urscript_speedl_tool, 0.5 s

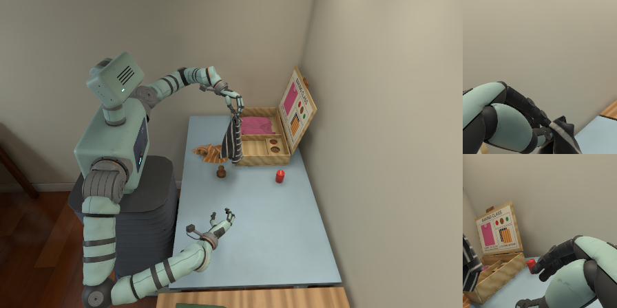R -24 852 557, -11 34 93, 97 -17 18, 35, tips 13 16 105, 18 63 105, 4 63 106. L 31 645 899, 19 78 -60, -88 40 24, 0, tips 12 -38 103, 17 -47 105, 3 -42 103. Base. Camera 1042, 1 70 72, 100 -2 0

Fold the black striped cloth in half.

speedl(in_tool([0.000, 0.000, -0.001, 0.00, 0.00, 0.00]), a=5) # right
rq_move(144) # right
set_thumb([0.000, 0.000, 0.000]) # right
set_index([0.000, 0.000, 0.000]) # right
set_middle([0.000, 0.000, 0.000]) # right
speedl(in_tool([0.072, -0.044, 0.091, -0.03, 0.13, -0.11]), a=5) # left
rq_move(255) # left
set_thumb([0.000, -0.002, -0.001]) # left
set_index([-0.001, 0.002, 0.001]) # left
set_middle([0.000, 0.000, 0.000]) # left
set_base([0.000, 0.000, 0.000])
